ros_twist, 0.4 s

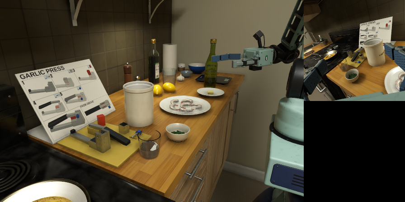R 293 -166 256, 74 67 -7, 66 -75 -4, 138. Base. Camera 132 638 401, 46 -81 -36, -87 -49 -2

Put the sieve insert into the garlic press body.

twist: {linear: {x: -0.034, y: 0.099, z: -0.026}, angular: {x: -0.39, y: -0.21, z: 0.64}}
gripper: {position: 0.087}
cmd_vel: {linear: {x: 0.000, y: 0.000}, angular: {z: 0.000}}
